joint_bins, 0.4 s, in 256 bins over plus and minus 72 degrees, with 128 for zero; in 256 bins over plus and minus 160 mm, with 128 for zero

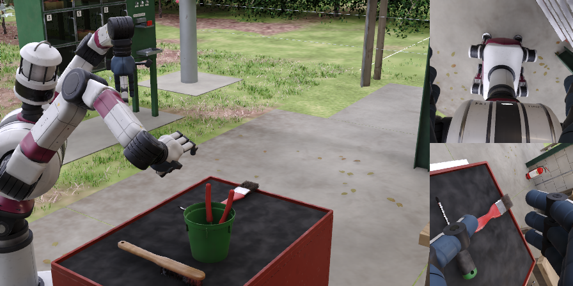R joints 162 1 -59 91 -96 112 84, 595 -360 212, 43 80 -41, 61 8 79, 48, tips 0 -33 145, 23 32 147, 0 32 146, -23 32 146. L joints 161 16 88 82 138 108 -18, 457 35 276, 0 0 -100, 0 -100 0, 126, tips 0 76 145, 23 -74 147, 0 -74 147, -23 -74 147. Torso joints 110. Camera 471 -1799 777, 14 93 -34, 99 -16 -1

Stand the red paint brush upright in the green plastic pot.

124 133 146 95 99 129 110 98 128 128 128 128 128 128 128 128 128 128 128 128 128 128 128 128 128 128 128 255 128 128 128 128 128 128 128 128 128 128 128 128 128
